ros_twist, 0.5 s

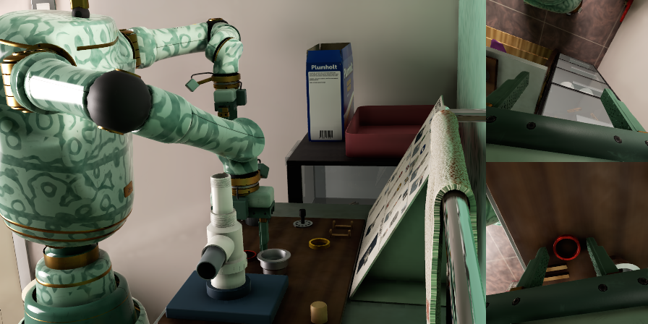R 451 -230 29, 0 0 -100, 100 -9 0, 58. L 364 191 153, 0 0 -100, 0 100 0, 110. Base. Camera 634 -1375 514, -15 95 -26, 99 14 -6

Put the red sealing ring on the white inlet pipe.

right_twist: {linear: {x: -0.001, y: 0.000, z: -0.004}, angular: {x: 0.00, y: 0.00, z: 0.00}}
right_gripper: {position: 0.032}
left_twist: {linear: {x: 0.000, y: 0.000, z: 0.000}, angular: {x: 0.00, y: 0.00, z: 0.00}}
left_gripper: {position: 0.110}
cmd_vel: {linear: {x: 0.000, y: 0.000}, angular: {z: 0.000}}
